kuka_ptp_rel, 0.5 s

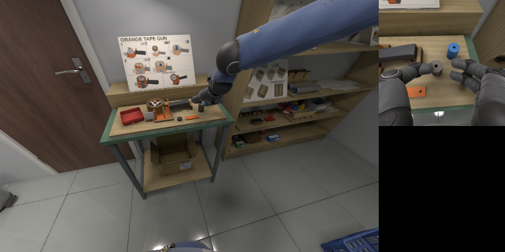R joints 130 29 -122 129 -56 -27 -95, 773 -60 87, 72 14 -68, 17 -99 -2, 35, tips 0 -29 159, 15 28 161, -15 28 160. Torso joints 447. Base. Camera 139 0 451, 75 3 -66, 4 -100 0

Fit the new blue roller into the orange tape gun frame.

PTP_REL {A1 0.15, A2 -12.39, A3 -1.71, A4 -7.05, A5 -14.33, A6 3.79, A7 26.55}
GRIP(34.6)
SET_base({forward -0.1, left -0.1, turn_left -0.05})
